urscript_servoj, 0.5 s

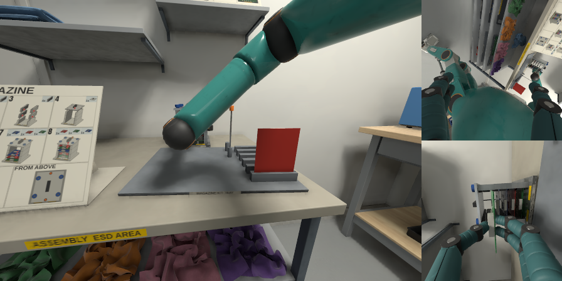R joints 93 58 -114 101 9 -99 -47, 607 -395 147, 74 -67 -4, -2 3 -100, 5, tips 0 -11 144, 12 11 146, -12 11 146. L joints -53 30 52 131 -60 87 -59, 94 362 85, 40 -71 -58, 61 -27 75, 126, tips 0 75 145, 12 -74 147, -12 -74 147. Torso joints 478. Base. Head -46 16. Camera 173 -67 229, 67 -69 -28, -72 -70 0
servoj([1.6245, 1.0121, -1.9895, 1.7607, 0.1586, -1.7229, -0.8190]) # right
rq_move(244) # right
set_thumb([0.000, -0.011, 0.144]) # right
set_index([0.012, 0.011, 0.146]) # right
set_middle([-0.012, 0.011, 0.146]) # right
servoj([-0.9248, 0.5274, 0.9122, 2.2950, -1.0555, 1.5152, -1.0318]) # left
rq_move(0) # left
set_thumb([0.000, 0.075, 0.145]) # left
set_index([0.012, -0.074, 0.147]) # left
set_middle([-0.012, -0.074, 0.147]) # left
set_torso([0.478])
set_base([0.000, 0.000, 0.0000])
set_head([-0.8012, 0.2804])

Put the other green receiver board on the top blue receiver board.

servoj([1.6224, 1.0143, -1.9897, 1.7427, 0.1547, -1.7039, -0.8212]) # right
rq_move(255) # right
set_thumb([0.000, 0.019, 0.126]) # right
set_index([0.012, -0.014, 0.133]) # right
set_middle([-0.012, -0.016, 0.132]) # right
